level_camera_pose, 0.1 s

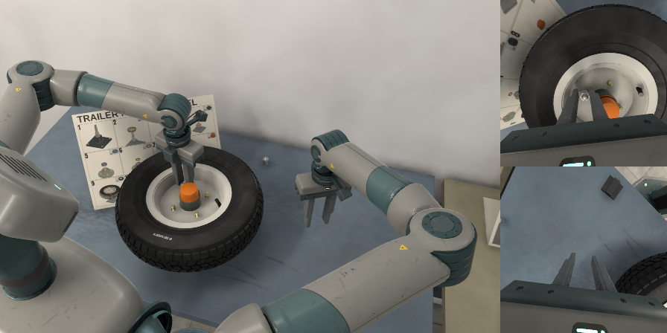R 181 928 702, 0 100 0, -98 0 -22, 39. L -179 928 829, 0 100 1, 83 0 -56, 25. Base. Camera 1086, 0 72 69, 100 -1 0
R545732425500600500402500478039 L455732457500600501583500444025 B500500500

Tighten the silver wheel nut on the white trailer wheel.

R545732425500600499402500478039 L455732457500600501586500449036
